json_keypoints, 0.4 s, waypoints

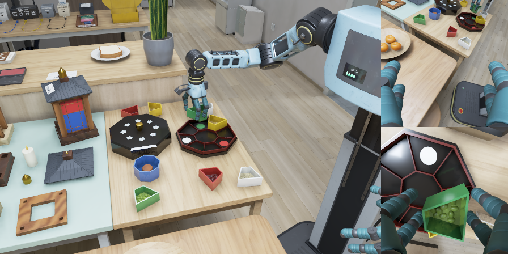R 328 -528 912, 1 1 -100, -4 -100 -1, 69, tips 19 -42 131, 19 43 131, -19 36 132, -19 -35 132. L 422 235 1096, 11 -83 -54, -96 -22 15, 112, tips 19 66 131, 19 -66 131, -19 -66 131, -19 66 131. Base. Camera 944 403 1611, -44 -69 -57, -84 54 0
{"right": {"points": [327.1, -528.4, 1031.8, 329.6, -483.5, 912.1, 326.5, -572.1, 911.6], "thumb": [18.6, -42.3, 131.2], "index": [18.6, 42.6, 131.0], "middle": [-18.6, 35.8, 131.8], "ring": [-18.6, -35.2, 132.0]}, "left": {"points": [408.9, 334.9, 1161.6, 358.2, 220.3, 1106.5, 485.0, 249.6, 1086.3], "thumb": [18.6, 66.1, 131.0], "index": [18.6, -66.2, 131.0], "middle": [-18.6, -66.2, 131.0], "ring": [-18.6, 66.2, 131.0]}, "base": [0.0, 0.0, 0.000]}

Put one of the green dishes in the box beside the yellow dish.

{"right": {"points": [305.2, -553.2, 1014.1, 318.9, -511.0, 894.0, 291.8, -595.9, 894.1], "thumb": [18.6, -42.5, 131.2], "index": [18.6, 42.7, 131.0], "middle": [-18.6, 20.2, 129.5], "ring": [-18.6, -19.5, 129.9]}, "left": {"points": [408.9, 334.7, 1161.6, 358.2, 220.2, 1106.4, 485.0, 249.5, 1086.3]}, "base": [0.0, -0.1, 0.000]}
